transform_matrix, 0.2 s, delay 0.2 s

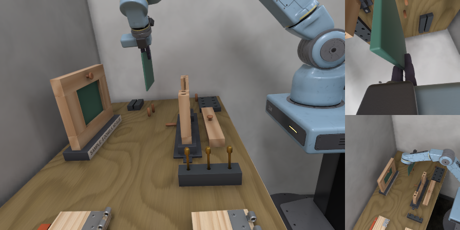R 641 -82 260, 0 -48 -88, 100 0 0, 4. Base. Camera 487 703 328, 10 -92 -37, -99 -7 -9
matrix: -0.006 1.000 -0.002 0.641 0.877 0.005 -0.480 -0.082 -0.480 -0.005 -0.877 0.260; gripper: 0.004
base: 0.000 0.000 0.000

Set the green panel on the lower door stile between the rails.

matrix: -0.006 1.000 -0.006 0.587 0.878 0.002 -0.478 -0.005 -0.478 -0.008 -0.878 0.296; gripper: 0.000
